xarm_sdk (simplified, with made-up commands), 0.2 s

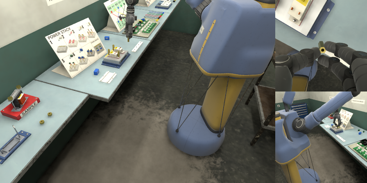R 646 -251 972, 4 -1 -100, 5 -100 2, 0, tips 0 -12 176, 15 15 178, -15 4 175. Base. Camera 751 1185 1579, -10 -77 -63, -99 11 3
arm.set_servo_cartesian([646.1, -250.9, 972.3, 179.1, -2.4, 2.8])
arm.set_gripper_position(0)
arm.move_thumb(0.0, -12.0, 175.7)
arm.move_index(15.2, 14.7, 178.2)
arm.move_middle(-15.2, 3.9, 175.5)
base.move(0.0, 0.0, 0.0)

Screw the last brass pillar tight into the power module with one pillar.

arm.set_servo_cartesian([667.4, -217.8, 975.0, 177.8, -2.7, 26.5])
arm.move_thumb(0.0, -5.6, 172.4)
arm.move_index(15.2, 4.4, 174.2)
arm.move_middle(-15.2, 3.4, 175.4)
